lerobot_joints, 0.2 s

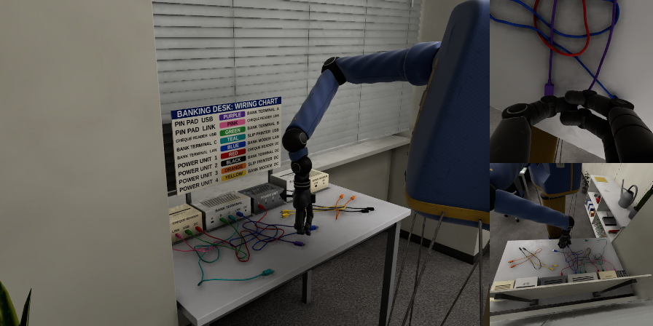R joints 87 39 -125 120 -59 -17 -108, 533 -206 37, -5 0 -100, 7 -100 0, 0, tips 0 -11 163, 15 -1 157, -15 -6 149. Torso joints 857. Camera 118 1081 721, 44 -85 -29, -89 -45 -2
{"j1.pos": 87.0, "j2.pos": 39.3, "j3.pos": -125.0, "j4.pos": 119.9, "j5.pos": -59.1, "j6.pos": -17.0, "j7.pos": -107.8, "grip.pos": 0, "thumb_x.pos": 0.0, "thumb_y.pos": -10.8, "thumb_z.pos": 162.6, "index_x.pos": 15.2, "index_y.pos": -0.8, "index_z.pos": 157.3, "middle_x.pos": -15.2, "middle_y.pos": -6.1, "middle_z.pos": 148.6, "t1.pos": 857.4}

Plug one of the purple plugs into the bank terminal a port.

{"j1.pos": 85.8, "j2.pos": 39.1, "j3.pos": -125.2, "j4.pos": 118.9, "j5.pos": -58.2, "j6.pos": -17.6, "j7.pos": -108.9, "grip.pos": 0, "thumb_x.pos": 0.0, "thumb_y.pos": 8.1, "thumb_z.pos": 147.5, "index_x.pos": 15.2, "index_y.pos": -7.7, "index_z.pos": 153.1, "middle_x.pos": -15.2, "middle_y.pos": -5.0, "middle_z.pos": 154.3, "t1.pos": 857.4}
